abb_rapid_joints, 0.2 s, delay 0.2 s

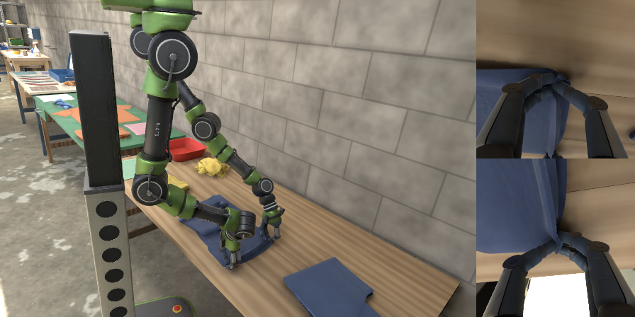R joints 10 -16 84 35 -89 55, 289 -195 15, 1 0 -100, 30 -95 0, 0, tips 0 -5 141, 12 9 145, -12 9 145. L joints -33 31 22 50 -29 104, 507 -106 16, 0 1 -100, 36 -93 -1, 0, tips 0 6 142, 12 -10 145, -12 -9 144. Torso joints 833. Base. Camera -70 -1042 850, 36 84 -39, 93 -37 7
T_ROB_R: MoveAbsJ [10.1,-16.4,83.9,34.8,-88.5,54.9], vmax, fine, tool0;
T_ROB_R: g_MoveTo 0.0;
T_ROB_R: Set_thumb [0.0,-5.3,141.2];
T_ROB_R: Set_index [11.5,9.3,144.5];
T_ROB_R: Set_middle [-11.5,8.9,144.7];
T_ROB_L: MoveAbsJ [-33.1,31.3,22.1,50.4,-28.9,104.0], vmax, fine, tool0;
T_ROB_L: g_MoveTo 0.0;
T_ROB_L: Set_thumb [0.0,5.6,142.1];
T_ROB_L: Set_index [11.5,-9.5,144.7];
T_ROB_L: Set_middle [-11.5,-9.5,144.1];
Set_torso [833.4];
Set_base [0.0,0.0,0.0];

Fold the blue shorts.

T_ROB_R: MoveAbsJ [8.4,-18.6,89.3,35.4,-90.4,58.1], vmax, fine, tool0;
T_ROB_R: g_MoveTo 0.3;
T_ROB_R: Set_thumb [0.0,12.9,131.0];
T_ROB_R: Set_index [11.5,-8.6,135.7];
T_ROB_R: Set_middle [-11.5,-9.0,135.8];
T_ROB_L: MoveAbsJ [-32.6,23.2,40.1,39.6,-36.3,116.6], vmax, fine, tool0;
T_ROB_L: Set_thumb [0.0,-14.1,130.5];
T_ROB_L: Set_index [11.5,7.7,136.8];
T_ROB_L: Set_middle [-11.5,7.5,136.2];
Set_base [0.1,0.1,0.0];
